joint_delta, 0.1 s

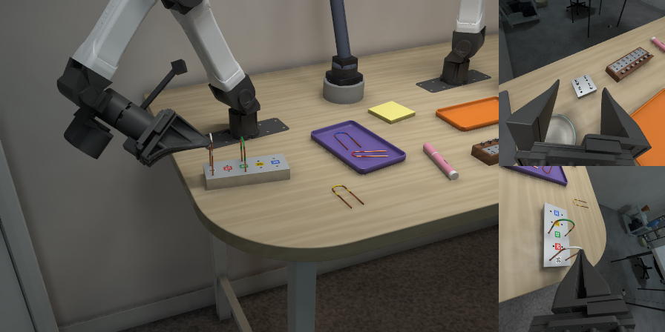R joints -76 25 111 86 41 -13, 222 -447 97, 62 61 -49, 70 -17 69, 1. L joints -32 -4 153 -5 37 119, 382 312 82, 72 -50 -48, -65 -74 -20, 75. Camera 1068 -732 571, -79 34 -51, 42 91 -4

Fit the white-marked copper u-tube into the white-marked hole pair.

R500500504493499502499
